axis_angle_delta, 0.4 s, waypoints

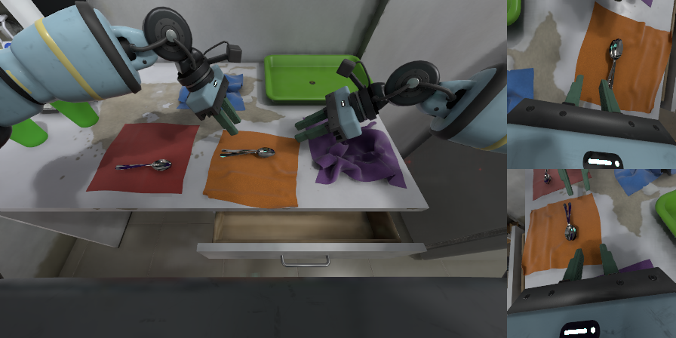R 552 -117 172, 10 76 -64, 99 -14 -1, 31. L 568 48 178, -7 -46 -89, -99 12 1, 30. Base. Head 0 57. Camera 234 0 496, 54 0 -84, 0 -100 0

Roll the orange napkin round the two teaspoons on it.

right position: 0.2 0.8 -0.8; rotation: -0.50 0.60 -0.63 0.1
left position: 1.2 1.2 -0.2; rotation: -0.98 0.09 -0.19 10.2
base: 0.0 0.0 0.0
head: -0.1 -0.1
